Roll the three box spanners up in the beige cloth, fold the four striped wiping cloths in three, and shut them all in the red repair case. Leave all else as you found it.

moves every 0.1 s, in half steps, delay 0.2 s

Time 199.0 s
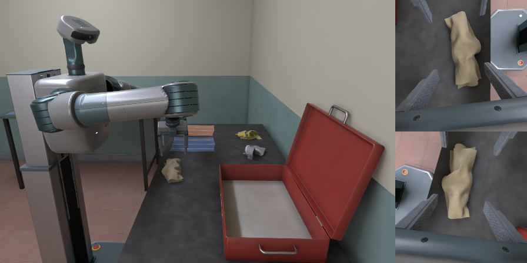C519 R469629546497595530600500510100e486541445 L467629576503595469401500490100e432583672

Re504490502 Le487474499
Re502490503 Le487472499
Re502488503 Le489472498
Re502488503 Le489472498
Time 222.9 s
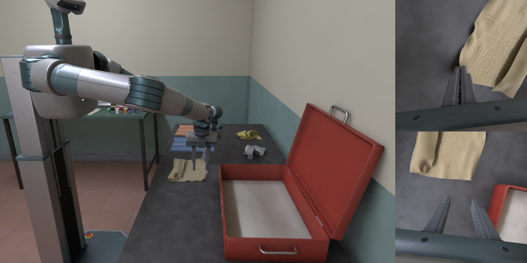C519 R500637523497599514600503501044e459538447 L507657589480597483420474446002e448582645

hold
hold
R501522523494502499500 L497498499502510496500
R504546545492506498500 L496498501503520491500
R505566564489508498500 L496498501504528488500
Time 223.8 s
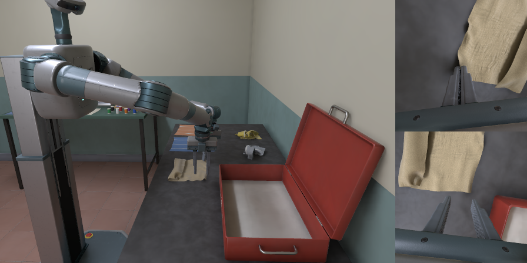C519 R502651536498600506600502495044e463546464 L507657589486598489408483464002e448582647

R500534522 L494498499503530486500
R501520504 L494498499504532488500
R497514499 L493496497505532487500
R497510499 L496496498505532487500
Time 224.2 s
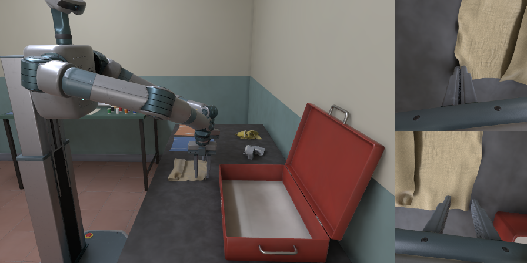C519 R503657540499600503600501492044e464551473 L506657589492599492403490479002e447581649

R497504499502500499494 L496496498504530488500
L497498499502520492500e499506503
R494500499500500500493
R493500500
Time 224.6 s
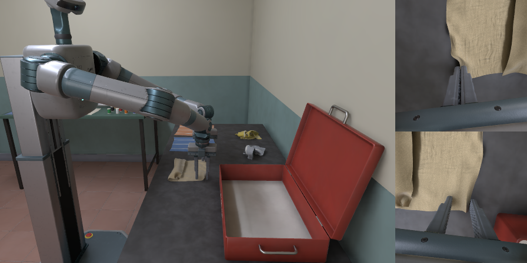C519 R502658540499600504600501493032e464552473 L506656589498600496400498496002e446581651

R492500498500500500495
R490500500e500496500
R490500500502500499494
R490500500
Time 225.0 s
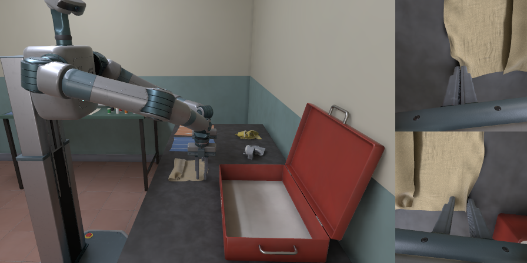C519 R501658540499600503600501493026e464551472 L506657589498600496400498497002e446581651

R489500498500500500495
R489500498
R489502498500500500494
R489500498
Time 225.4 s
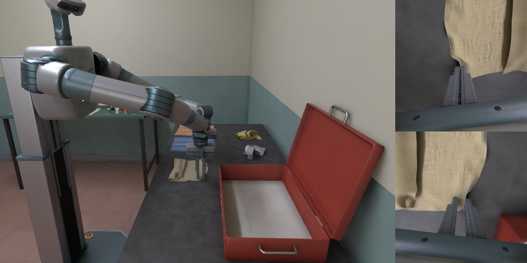C519 R500658541499600504600501493015e464551472 L506657589498600496400498497002e446581651

R490500500500500500497
R490500500
R490500500
R489500498
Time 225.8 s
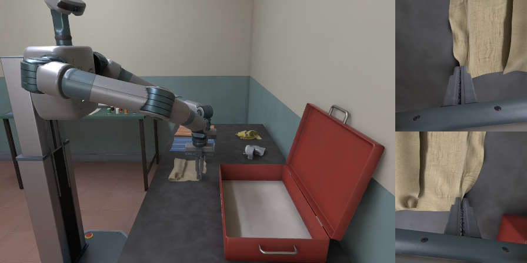C519 R499658541499600504600501492003e464550472 L506657589498600496400498497002e446581651

hold
R492500498
hold
R496500498
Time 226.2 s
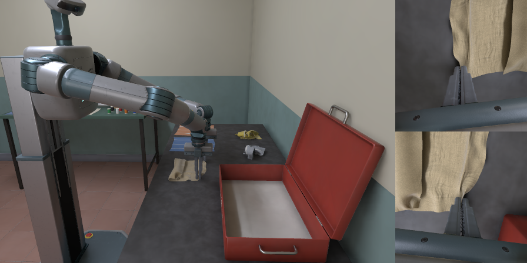C519 R498658541499600504600501493003e464550471 L506657589498600496400498497002e446581651

hold
hold
R496490498502498499500 L497488499501504497500
R495478496502496499500 L498478501499508496500
R495468496503494498495 L500470500498512497500
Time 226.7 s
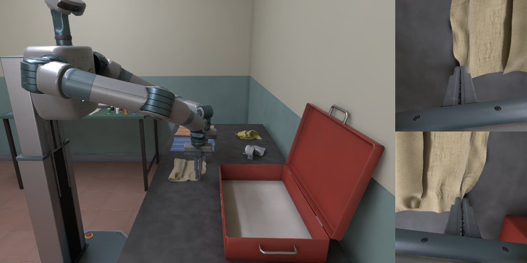C519 R498658541499600504600501493003e464550471 L506656589498600496400498497002e446581651

R493462497503494498500 L497464499498512497500
R487456499502496496500 L490454500498508497500
R481452501500498493500 L479442502498504494500
R477446501499500491500 L472434502500502493500
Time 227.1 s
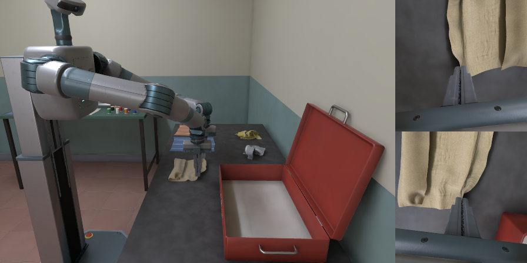C519 R497653541501600505600500496002e464546468 L505651589501600495400501503002e446579654

R474446501499500491500 L467432501500500493500
R468450500499500491500 L460436501499500491500
R463456499500500490500 L452442501499500491500
R458458499500500490500 L448448502499500488500
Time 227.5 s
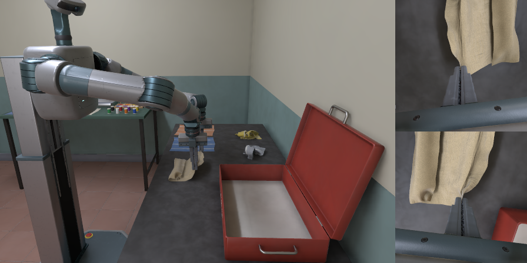C519 R492643541507600505600493496002e464539465 L499639589506600494400507504002e444576660

R455460501500500490500 L443450502499500488500
R453466503499500488500 L441458502499500488500
R451476502498500487500e501480497 L436468502499500488500
R450482500498500487500e501484502 L433476502501500487500
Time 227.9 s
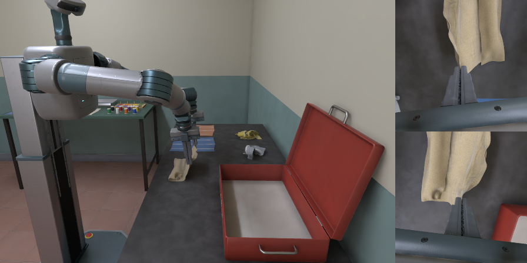C519 R486637541513599505599487496002e464534462 L491631590513599494401513504002e441574667

R450484500500500486500e501486502 L432480503500500486500
R450490500500500486500e501500504 L433488502500500486500
R451498502500500486500e501510509 L433498502498500487500
R451502502498500487500e502518513 L433504502500500486500
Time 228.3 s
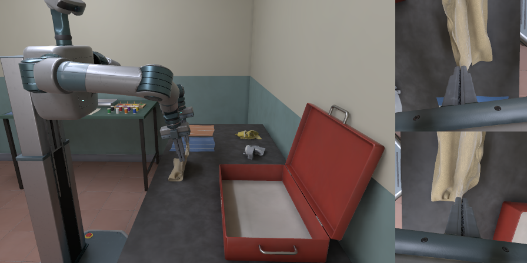C519 R478635541521598505598479496002e464532462 L480628590521597494402522503002e435574672

R451506502498500487500e503520515 L433508502500500486500
R453510503499500484500e503524519 L438514501500500486500
R457516500499500484500 L442522500500500486500
R460520501499500484500 L445528501500500486500
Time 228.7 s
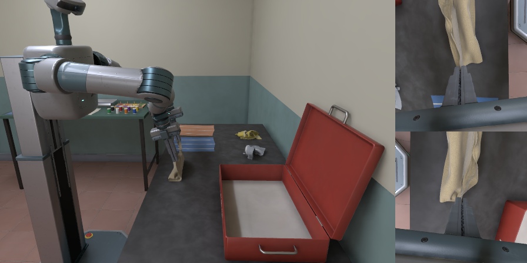C519 R470636542529596504596471496002e465535464 L469630590530595494405530503002e430577676

R461522500500500486500 L447532500500500486500
R467526501500500486500 L452536501499500488500
R473528499499500488500 L461538500499500488500
R476530500499500488500 L467542501499500488500
